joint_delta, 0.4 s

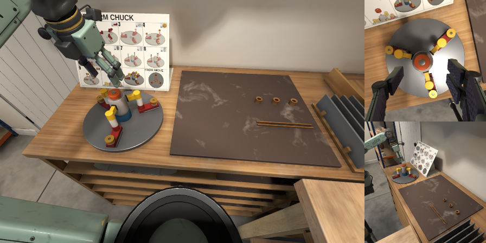R joints -88 107 59 106 67 99 -5, 632 193 1072, 25 -6 -97, -38 -92 -4, 72. Torso joints 613. Camera 232 -5 1337, 63 -4 -78, -6 -100 0

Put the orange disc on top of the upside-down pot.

R474518448523479509484503
